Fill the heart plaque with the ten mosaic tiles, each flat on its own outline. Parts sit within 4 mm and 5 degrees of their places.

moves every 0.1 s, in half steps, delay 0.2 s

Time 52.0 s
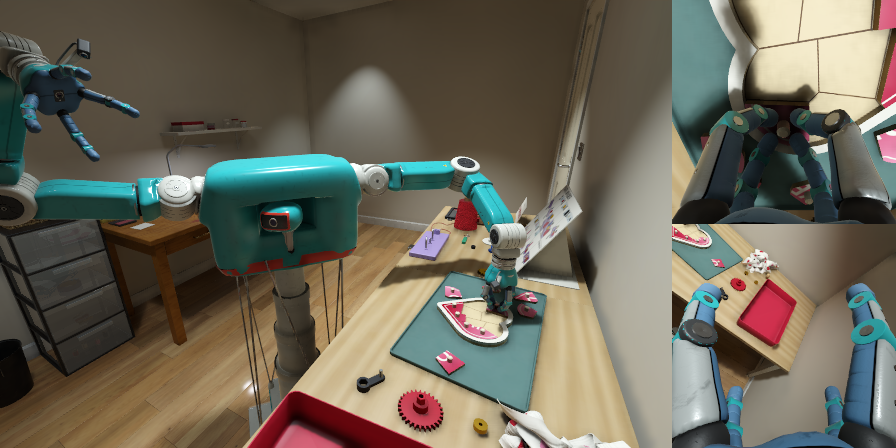C519 R399494381577552463450512414126t500427623i572500623m500572623r428500623e327531406 L611631440500600500401500486021t500517624i516500624m500483624r483500623e603548506

L524462502500498500500
L548456500500494500500i502500500
L570470498499492502500m500499500
L580490497499492502500
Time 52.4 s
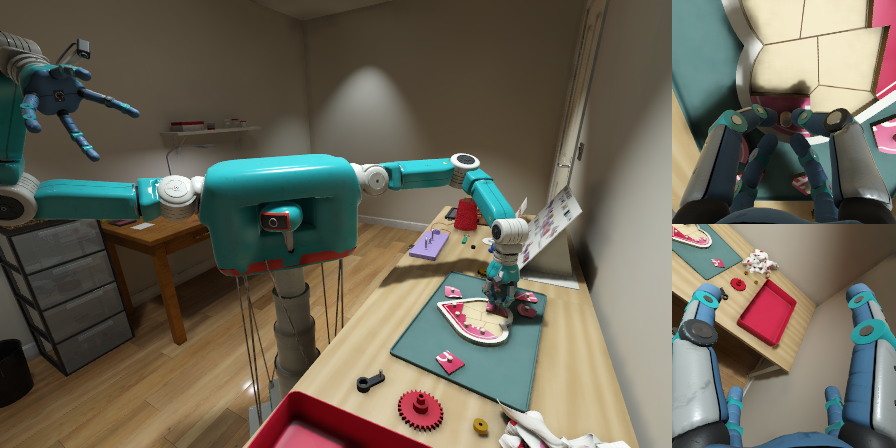C519 R399494381577552463450512414126t500427623i572500623m500572623r428500623e327531406 L613626440500600500401500485022t500518623i517500623m500483623r482500623e603544506

L574512499500492500500
L560524500500494500500
L534518501500496500500
L511506501
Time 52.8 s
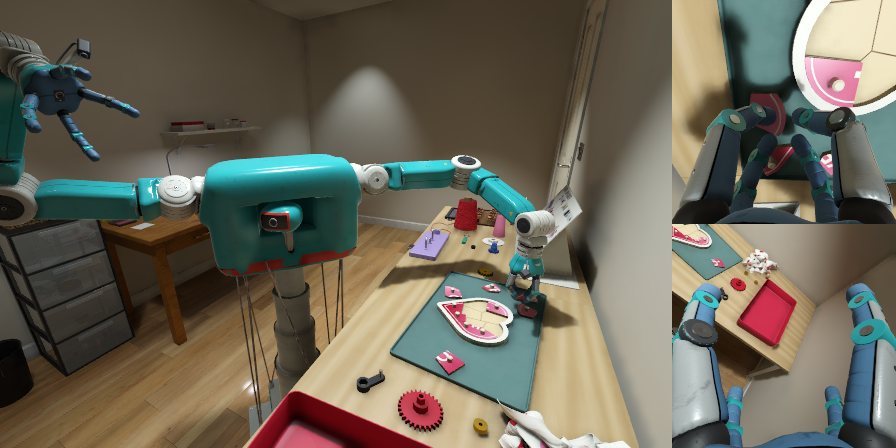C519 R399494381577552463450512414126t500427623i572500623m500572623r428500623e327531406 L628624440500600500402500479023t500519623i519500623m500482623r482500623e603547504

hold
hold
L500510500501500498500
L500522500t500497500i495500500m500503500r504500500
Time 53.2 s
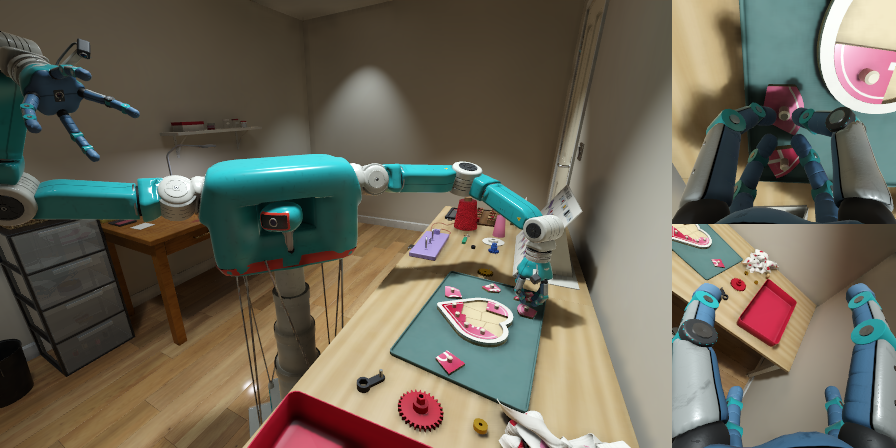C519 R399494381577552463450512414126t500427623i572500623m500572623r428500623e327531406 L633626439500600500403499478023t500519623i519500623m500482623r482500623e603551502

L499526502t500496500m500504500r505500500
L499522502i494500499
L499516502t500496500i494500499m500504500r505500500
L500510500t500496500i495500500m500504500r505500500
